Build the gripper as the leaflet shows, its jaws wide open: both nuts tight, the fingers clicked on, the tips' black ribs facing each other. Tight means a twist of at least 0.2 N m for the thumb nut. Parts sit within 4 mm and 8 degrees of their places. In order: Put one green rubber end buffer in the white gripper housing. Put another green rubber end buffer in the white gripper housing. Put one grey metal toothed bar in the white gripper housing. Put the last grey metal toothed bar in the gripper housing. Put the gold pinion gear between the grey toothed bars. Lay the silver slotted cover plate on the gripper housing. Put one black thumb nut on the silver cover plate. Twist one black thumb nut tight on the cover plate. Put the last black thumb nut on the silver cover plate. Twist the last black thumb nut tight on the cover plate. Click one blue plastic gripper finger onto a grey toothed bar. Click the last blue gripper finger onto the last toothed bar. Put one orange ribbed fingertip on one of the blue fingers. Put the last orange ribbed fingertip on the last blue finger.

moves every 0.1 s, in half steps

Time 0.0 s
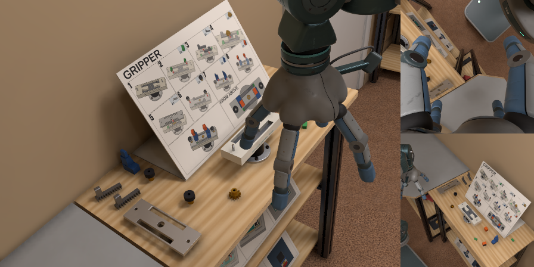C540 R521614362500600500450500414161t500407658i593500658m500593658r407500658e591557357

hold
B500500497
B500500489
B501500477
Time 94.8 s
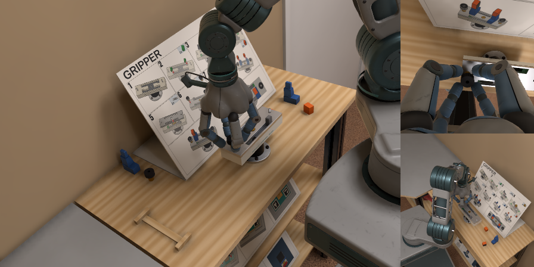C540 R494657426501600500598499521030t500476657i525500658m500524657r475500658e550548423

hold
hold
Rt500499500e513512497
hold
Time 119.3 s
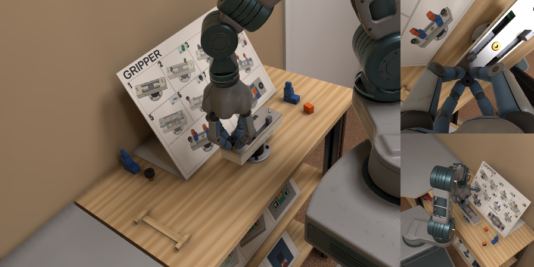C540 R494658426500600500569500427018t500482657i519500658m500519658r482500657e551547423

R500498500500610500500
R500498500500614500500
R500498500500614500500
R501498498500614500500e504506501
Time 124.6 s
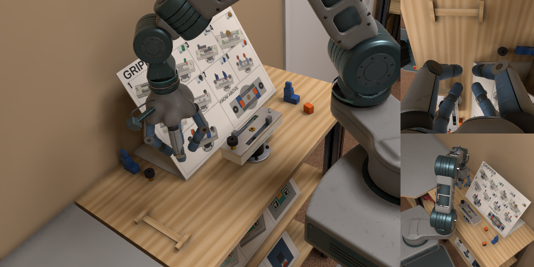C540 R463651415501600500481501598032t500475658i526500658m500525658r475500657e526553418

R402534478504406493500
R407542490504406486500
R417550503505406481500i501500500r499500500
R440556530504410478500
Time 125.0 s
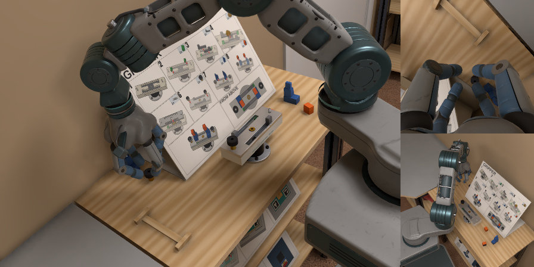C540 R444660413510599505423505564033t500474658i526500658m500526658r474500657e503566413

R466558551500416477500
R492548562498436483500
R509534558499458489500
R513514537501480496500
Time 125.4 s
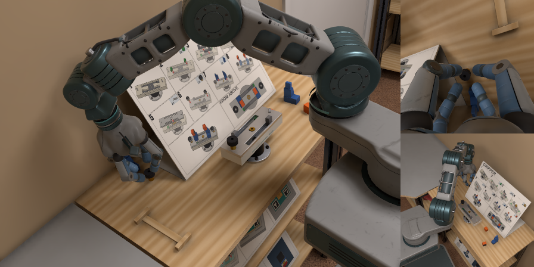C540 R441670424520598510404517521033t500474658i527500658m500526658r474500657e492575413

hold
hold
R500500500
hold
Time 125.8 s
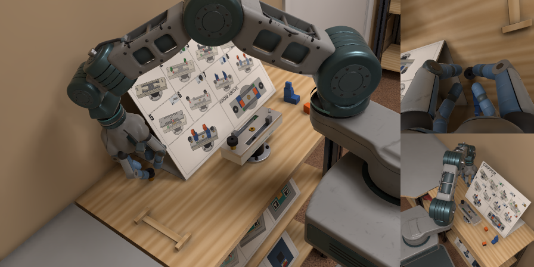C540 R441670426520597511403517519033t500474658i527500658m500526658r474500657e493575414

R500508500
R501522498
R500532500
R500530500
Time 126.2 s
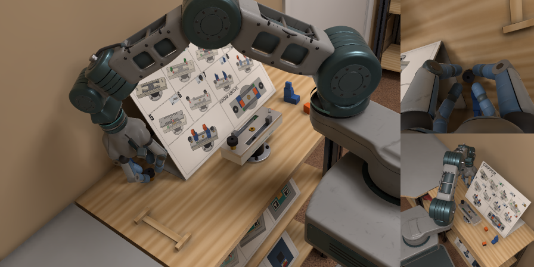C540 R442674426520597512403517519033t500474658i527500658m500526658r474500657e492577414

R500520500
hold
R500502500
hold
Rt500506500i494500500m500494500r505500500
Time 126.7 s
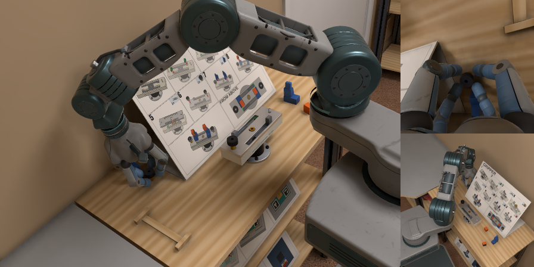C540 R441677426520597511403517519033t500474658i527500658m500526658r474500657e491578414

hold
Rt500506500m500494500r505500500
Rt500506500i494500500m500494500r505500500
Rt500501499i494500500m500498499r505500500
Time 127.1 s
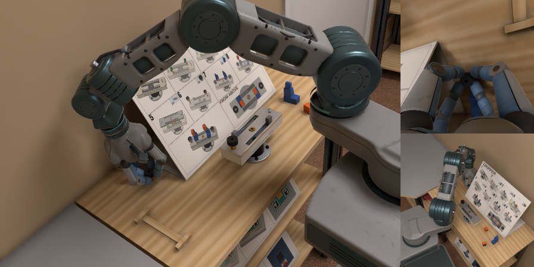C540 R441677426520597511403517519022t500480658i521500658m500521659r478500658e491578414

Rt500503499i499500500m500497499r501500500
Rt500505497i495500497m500492496r506500497
Rt500509496i490500494m500488494r510500494
Rt500510495i487500493m500485493r513500493
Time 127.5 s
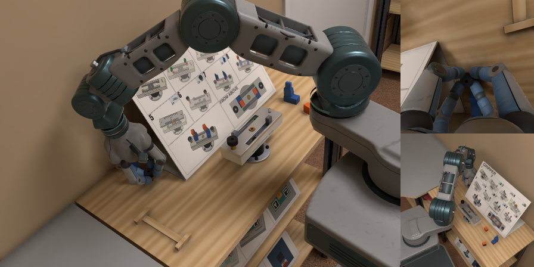C540 R441677426520597511403517519020t500481658i519500658m500520658r480500657e491578414

Rt500509496r512500494
hold
hold
R488500489
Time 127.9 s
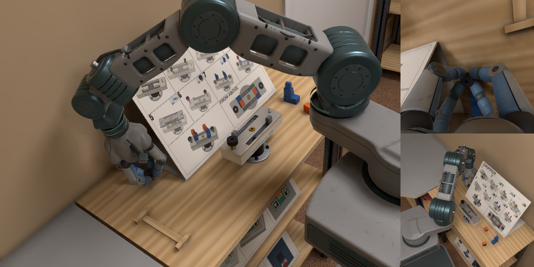C540 R441677426520597511403517519020t500481657i519500657m500520658r480500657e491578414

R477500477
R473500470
R474498473t500506497i491500495m500489495r509500496
R483500485t500502499i497500499m500496499r503500499
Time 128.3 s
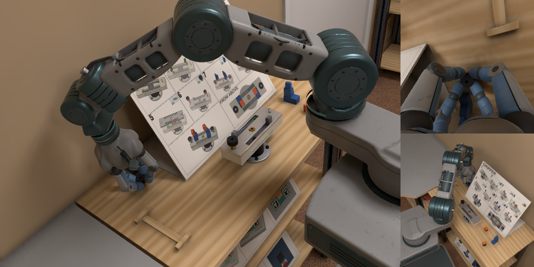C540 R436677421520597511403517519020t500481657i519500657m500520658r480500657e487580410

R493500494t500499500i501500500m500501500r499500500
Rt500497500i503500500m500503500r497500500
Rt500495500i505500500m500505500r495500500
Rt500493500i507500500m500506499r493500500
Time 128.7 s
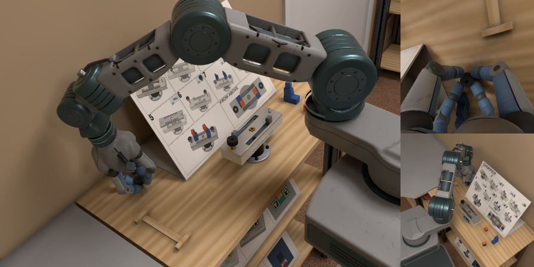C540 R435677420520597511403517519026t500478657i522500657m500523658r477500657e486581410

Rt500495500i505500500m500504499r496500500
hold
hold
hold
R501498502493500511500
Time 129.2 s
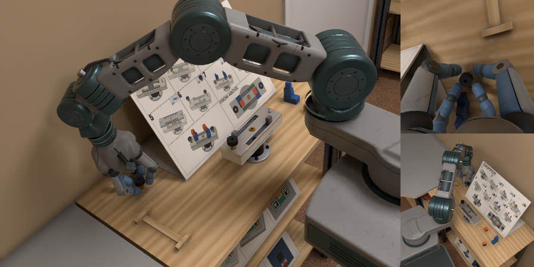C540 R435677420520597511403517519035t500473657i527500657m500527657r473500657e486581410

R503496503488500524500e551476540
R507492506484500529500
R506492502483500525500
R502496499488500515500
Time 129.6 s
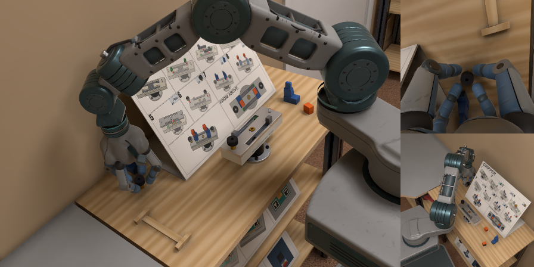C540 R436676420503600503402503518035t500473657i527500657m500527657r473500657e497575417

hold
hold
hold
hold
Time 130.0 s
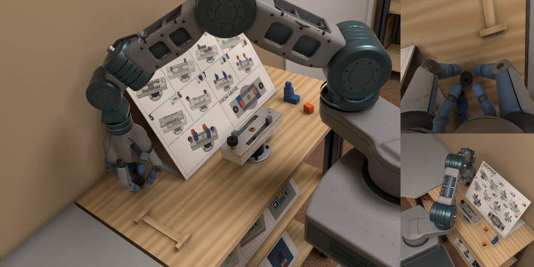C540 R436675420500600500402500518035t500473657i527500657m500527657r473500657e498574419

R502504501
R504508501t500505500i495500500m500496500r505500500
hold
Rt500505500i495500500m500496500
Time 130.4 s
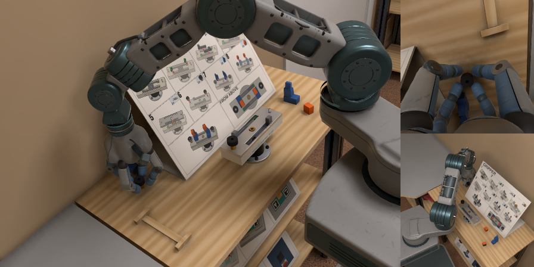C540 R436677420500600500402500518029t500477657i524500658m500524657r476500657e498575419

Rt500505500i495500500m500496500r505500500
Rt500505500i495500500m500496500r505500500
Rt500505500i495500500m500496500r505500500
Rt500502499i497500499m500498499r502500499
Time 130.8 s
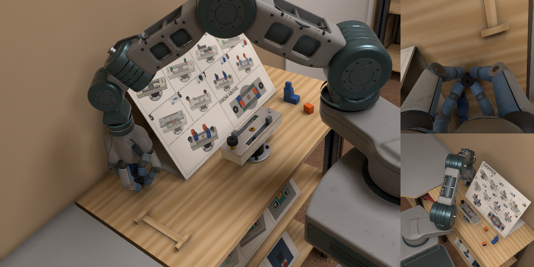C540 R436676420500600500402500518022t500481658i520500658m500522658r479500658e498575419

Rt500505497i492500496m500492496r508500496
Rt500508495i486500492m500486493r514500492
Rt500510495i485500492m500485493r516500492
hold
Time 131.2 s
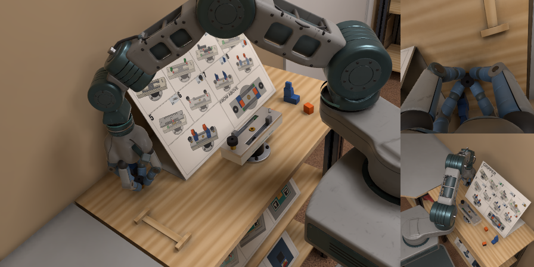C540 R436677420500600500402500518019t500482657i519500657m500520657r481500657e498575419

Rm500486493
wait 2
R503482497500488500500
R508464492500472500500
R520452487500448500500
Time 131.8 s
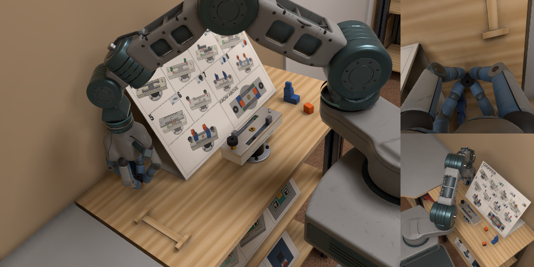C540 R437673420500600500400500509019t500482657i519500657m500520657r481500657e500573419

R531448483500426500500
R543446486500410500500
R556446492500406500500
R570448502501404498500
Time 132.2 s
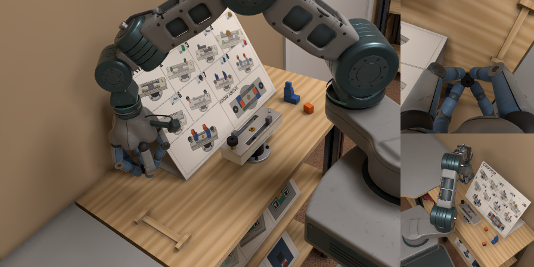C540 R446662417499600500413499451019t500482657i519500657m500520657r481500657e510564418

R581450513501404498500
R594454527501406498500
R605458540501408498500
R612466552501414498500
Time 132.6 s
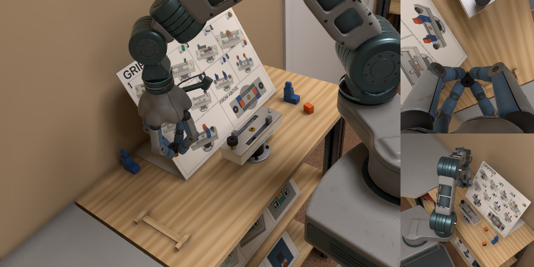C540 R465652422499600501464500407019t500482657i519500657m500520657r481500657e530554421

R615474559499422498500
R615484565499430498500
R614490569501436498500
R611498573501442498500
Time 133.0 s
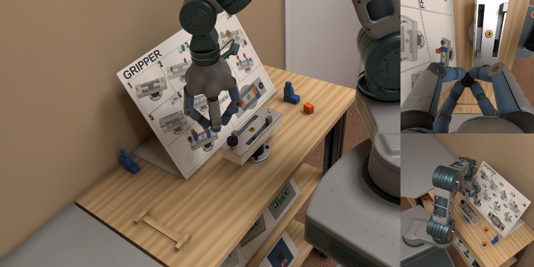C540 R489648435499600500516500401019t500482657i519500657m500520657r481500657e552548425

R609504574501446498500
R606512575501448498500
R601516572501450498500
R582516559500460500500e548504506
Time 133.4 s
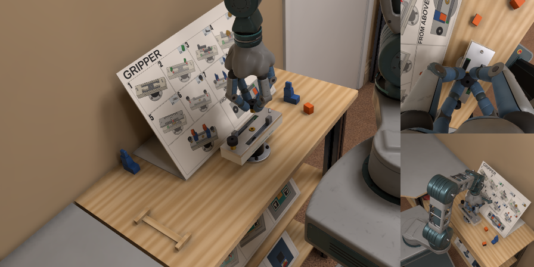C540 R511650450500600500552500414019t500482657i519500657m500520657r481500657e567546427

R559516542500470500500e531506506
R531514523501484498500e514504504
R508510508
hold
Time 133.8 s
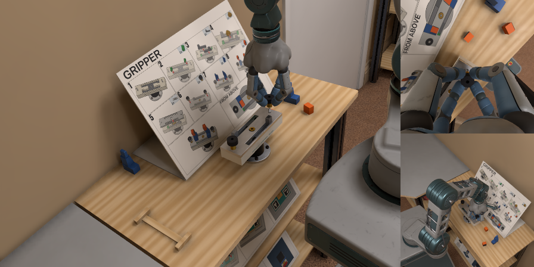C540 R519653456500600500563499422019t500482657i519500657m500520657r481500657e571547428

hold
hold
R500506500
R500514500
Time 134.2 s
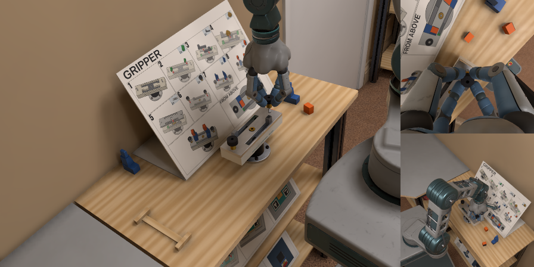C540 R519654456500600500563500422019t500482657i519500657m500520657r481500657e571547428

R500516500
R498514501t500508496
R500510500
hold
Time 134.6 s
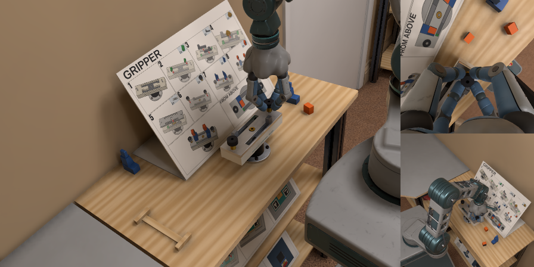C540 R519657456501600500563499422019t500482657i519500657m500520657r481500657e569548429

hold
R500500500500548500500
R500500500500596500500
R500502500500618500500
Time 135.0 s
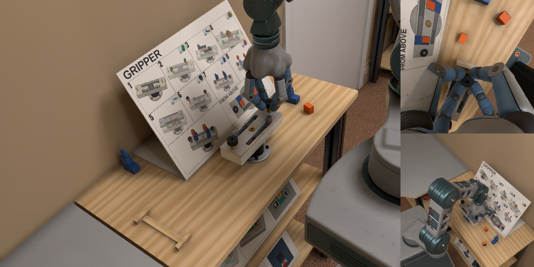C540 R519657456500600500534500406019t500482657i519500657m500520657r481500657e569548429

R500502500500618500500
R501500498500618500500
R501500498500620500500
R501502498500620500500
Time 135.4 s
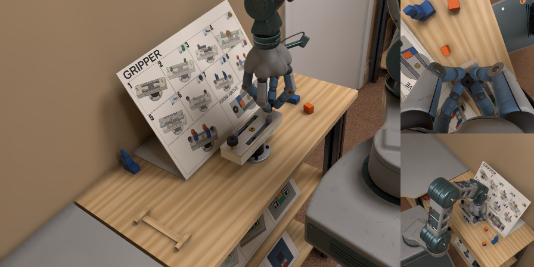C540 R519657456500600500451500413019t500482657i519500657m500520657r481500657e569547429

R501502498500620500500
R501500498500620500500
R501500498500620500500e502506501
R501502498500620500500
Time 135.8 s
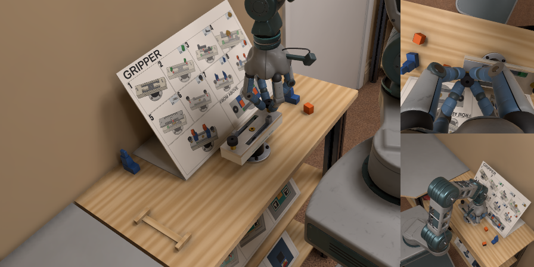C540 R519657456500600500402500482019t500482657i519500657m500520657r481500657e569547429

R501500498500618500500
R498502499498618499500
R498502499498620501500
R498500499499620502500
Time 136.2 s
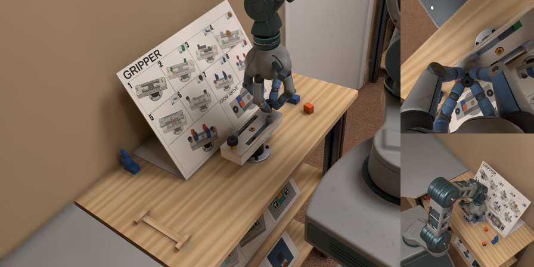C540 R519657456500600500422500563019t500482657i518500657m500520657r481500657e569547429

R498502499500620500500
R498502499500620500500
R498500499500620500500
R498502499500618500500
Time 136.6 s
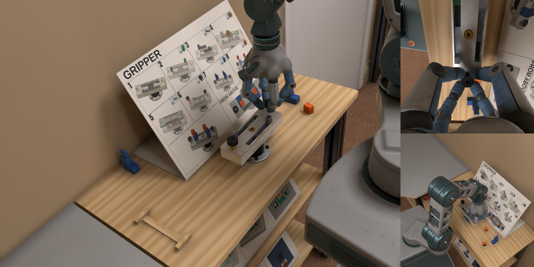C540 R519657456500600500498500600019t500482657i518500657m500520657r481500657e568546429

R498502499500618500500
R498500499499620502500
R498502499499620502500e501504502
R500502500500620500500
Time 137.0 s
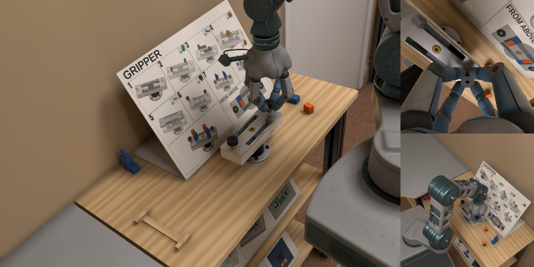C540 R519657456500600500575500566019t500482657i518500657m500520657r481500657e568546429

R499502502500618500500t500505498i489500495m499489495r512500494
R499502502500618500500t500502499i496500498m500496498r504500498
R500500500500612500500t500499500i501500500m500501500r499500500
R500502500500572500500t500497500i503500500m500503500r497500500
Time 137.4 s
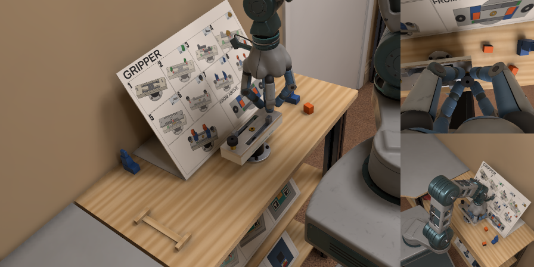C540 R519657456500600500599500488021t500481657i520500657m500521657r480500657e567546429

R500502500500528500500t500496500i504500500m500504500r496500500
hold
Rm500501500
Rt500498500i502500500
